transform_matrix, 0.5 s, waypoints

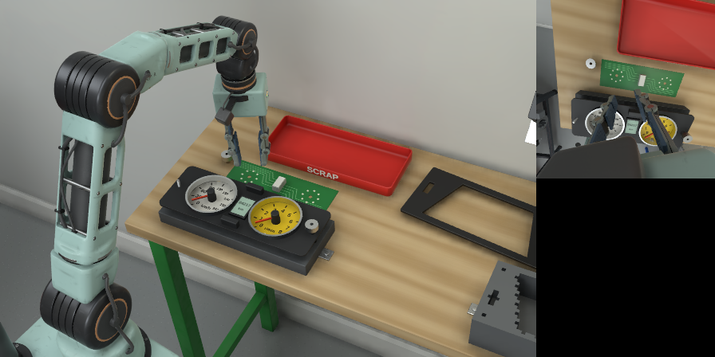R 505 44 73, 0 0 -100, 53 -85 0, 40. Base. Camera -358 -755 1163, 53 47 -70, 59 -80 -9
matrix: 0.849 0.529 0.000 0.505 0.529 -0.849 0.000 0.044 0.001 0.000 -1.000 0.073; gripper: 0.040
base: 0.000 0.000 0.000

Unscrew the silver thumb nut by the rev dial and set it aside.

matrix: 1.000 -0.030 -0.002 0.444 -0.030 -1.000 0.002 -0.118 -0.002 -0.002 -1.000 0.090
